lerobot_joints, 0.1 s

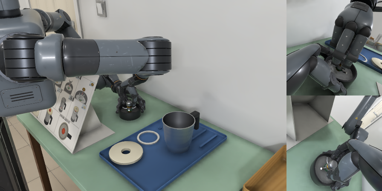R joints 83 28 -92 97 109 -41 -44, 419 141 66, 1 -1 -100, -44 90 -1, 33, tips 17 22 123, 26 71 124, 6 72 124, -13 42 60. L joints 47 78 -104 107 37 32 77, 423 154 21, -27 -79 -55, -92 38 -9, 94, tips 17 9 123, 29 -104 124, 6 -100 125, -13 -42 57. Torso joints 671. Base. Camera 140 -845 618, 29 84 -45, 94 -35 -4
{"right_j1.pos": 82.7, "right_j2.pos": 27.6, "right_j3.pos": -91.7, "right_j4.pos": 97.4, "right_j5.pos": 109.2, "right_j6.pos": -40.8, "right_j7.pos": -44.1, "right_grip.pos": 35, "right_thumb_x.pos": 16.7, "right_thumb_y.pos": 21.8, "right_thumb_z.pos": 123.4, "right_index_x.pos": 25.8, "right_index_y.pos": 71.5, "right_index_z.pos": 124.3, "right_middle_x.pos": 5.6, "right_middle_y.pos": 72.1, "right_middle_z.pos": 124.2, "right_ring_x.pos": -13.4, "right_ring_y.pos": 41.6, "right_ring_z.pos": 59.8, "left_j1.pos": 46.9, "left_j2.pos": 77.6, "left_j3.pos": -104.1, "left_j4.pos": 107.3, "left_j5.pos": 37.4, "left_j6.pos": 31.8, "left_j7.pos": 76.9, "left_grip.pos": 98, "left_thumb_x.pos": 16.6, "left_thumb_y.pos": 8.7, "left_thumb_z.pos": 123.1, "left_index_x.pos": 28.9, "left_index_y.pos": -104.5, "left_index_z.pos": 123.8, "left_middle_x.pos": 5.6, "left_middle_y.pos": -99.8, "left_middle_z.pos": 125.5, "left_ring_x.pos": -13.5, "left_ring_y.pos": -42.0, "left_ring_z.pos": 57.2, "t1.pos": 671.4, "forward.pos": 0.0, "left.pos": 0.0, "turn_left.pos": 0.0}

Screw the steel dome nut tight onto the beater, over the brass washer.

{"right_j1.pos": 78.8, "right_j2.pos": 20.0, "right_j3.pos": -83.8, "right_j4.pos": 84.6, "right_j5.pos": 116.4, "right_j6.pos": -61.5, "right_j7.pos": -71.3, "right_grip.pos": 37, "right_thumb_x.pos": 16.7, "right_thumb_y.pos": 20.8, "right_thumb_z.pos": 123.4, "right_index_x.pos": 25.3, "right_index_y.pos": 72.0, "right_index_z.pos": 124.2, "right_middle_x.pos": 5.6, "right_middle_y.pos": 72.5, "right_middle_z.pos": 124.2, "right_ring_x.pos": -13.4, "right_ring_y.pos": 40.0, "right_ring_z.pos": 65.2, "left_j1.pos": 46.8, "left_j2.pos": 77.6, "left_j3.pos": -104.1, "left_j4.pos": 107.2, "left_j5.pos": 37.5, "left_j6.pos": 31.9, "left_j7.pos": 76.9, "left_grip.pos": 83, "left_thumb_x.pos": 17.9, "left_thumb_y.pos": -9.3, "left_thumb_z.pos": 126.2, "left_index_x.pos": 28.2, "left_index_y.pos": -93.7, "left_index_z.pos": 127.0, "left_middle_x.pos": 5.6, "left_middle_y.pos": -94.0, "left_middle_z.pos": 125.9, "left_ring_x.pos": -13.2, "left_ring_y.pos": -41.3, "left_ring_z.pos": 57.6, "t1.pos": 671.9, "forward.pos": 0.1, "left.pos": 0.0, "turn_left.pos": 0.0}
